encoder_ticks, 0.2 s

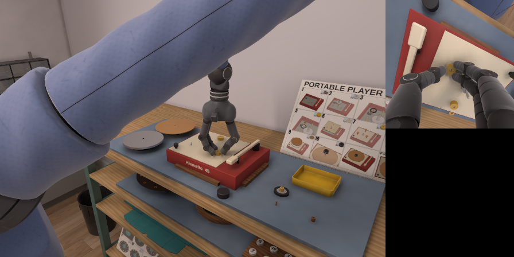R joints 128 34 -127 115 -64 22 55, 699 -185 87, -1 1 -100, -36 93 1, 13, tips 0 -19 176, 15 17 177, -15 16 177. Torso joints 566. Base. Camera 29 -657 506, 69 61 -39, 65 -76 -3
3501,2431,599,3352,1320,2301,2671,13,0,-19,176,15,17,177,-15,16,177,566,0,0,2048

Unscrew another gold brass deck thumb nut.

3517,2420,576,3354,1342,2307,2398,0,0,-14,174,15,12,176,-15,13,176,565,0,0,2048
